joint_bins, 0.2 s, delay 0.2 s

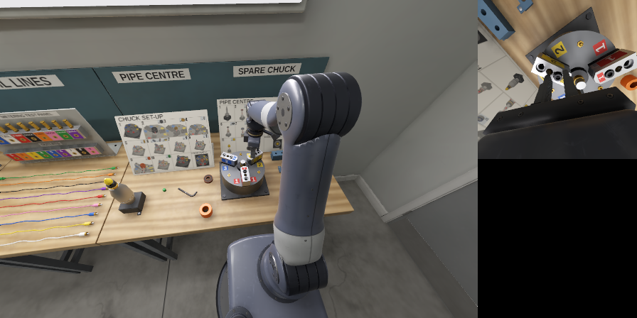R joints -5 31 87 0 62 108, 502 38 153, -1 0 -100, -97 24 1, 24. Torso joints 538. Base. Head -5 50. Camera 18 147 699, 64 -6 -77, -9 -100 0

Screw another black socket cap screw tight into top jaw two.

129 128 129 129 127 38 55 128 128 128 128 128 128
